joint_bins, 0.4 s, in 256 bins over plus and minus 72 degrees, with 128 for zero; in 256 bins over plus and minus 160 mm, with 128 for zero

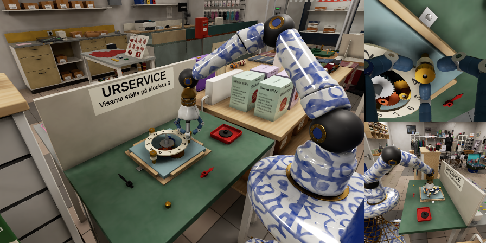R joints 32 48 53 101 -45 55 -150, 531 53 60, 0 1 -100, -98 -18 0, 38, tips 0 -27 133, 23 13 132, -23 13 132. Torso joints 524. Base. Camera 11 580 549, 63 -60 -49, -70 -72 -2

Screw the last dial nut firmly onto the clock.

129 128 129 128 128 128 125 49 128 134 128 125 126 128 132 126 128 128 128 128 128
